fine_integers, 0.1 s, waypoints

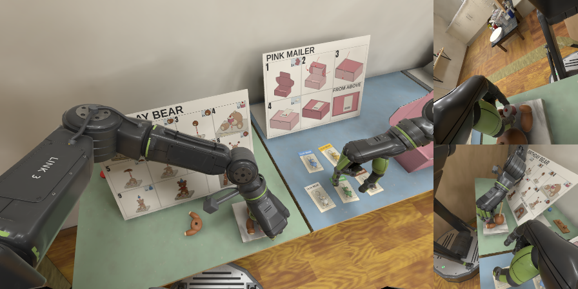R 320 -325 164, -41 11 -91, 26 97 0, 28, tips 15 17 125, 15 77 125, 7 43 74, -10 41 66, -21 39 59. L 253 -128 47, 10 -11 -99, 80 60 1, 8, tips 15 -31 124, 15 -62 125, 7 -45 63, -10 -42 56, -22 -42 51. Base. Head 0 53. Camera 97 -4 627, 60 0 -80, 0 -100 0
31964,-32515,16394,-3515,-26844,-738,2774,1462,1727,12471,1485,7663,12535,661,4340,7436,-978,4059,6619,-2146,3930,5937,25283,-12753,4716,13377,26855,-852,781,1508,-3094,12391,1541,-6220,12471,667,-4532,6313,-1041,-4190,5601,-2198,-4172,5060,0,0,0,0,9291

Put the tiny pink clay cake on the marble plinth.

31976,-32544,16360,-3517,-26842,-731,2805,1470,1708,12471,1460,7719,12529,662,4341,7447,-985,4020,6533,-2127,3931,5941,25483,-12553,4116,13406,26988,-1225,0,1808,-4294,11991,1668,-5101,12156,662,-4451,6379,-1063,-4210,5593,-2126,-4092,5104,0,13,-4,82,9301
